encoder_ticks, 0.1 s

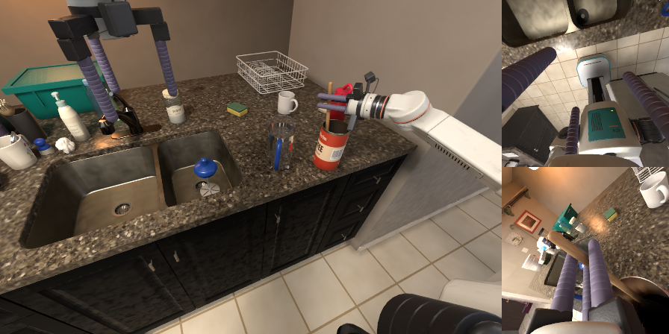R joints 119 99 69 102 132 35 -63, 653 -509 1152, 87 46 -16, 47 -88 1, 20. L joints 156 7 46 73 16 -115 79, 545 14 1303, 0 0 -100, 0 -100 0, 116. Torso joints 703. Camera 131 -36 1467, 68 -28 -68, -39 -92 0
3406,3176,2833,3212,3551,2444,1327,20,3824,2127,2577,2883,2234,739,2949,116,703

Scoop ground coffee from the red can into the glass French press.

3386,3162,2863,3206,3463,2481,1396,0,3824,2127,2577,2883,2234,739,2949,116,703
